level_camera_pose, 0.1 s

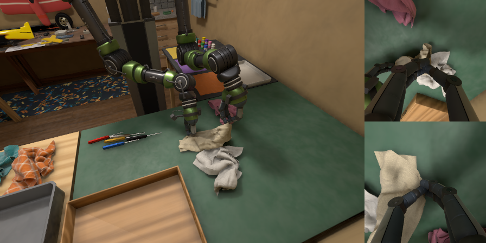R 18 577 516, 0 100 0, -29 0 96, 0, tips 0 -5 145, 12 -2 146, -12 5 147. L 169 461 475, 0 100 -1, 67 0 -74, 0, tips 0 3 144, 12 0 145, -12 -6 148. Base. Camera 600, -3 70 72, 100 4 0
R504644379500600500471500596000t500500500i500500500m500500500 L542615369500600499567500426000t500500500i500500500m500500500 B500500500

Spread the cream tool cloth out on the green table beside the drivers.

R500639380500600500471500596000t500525484i500481489m500478487 L541617372500600499567500426000t500476484i500516491m500525486
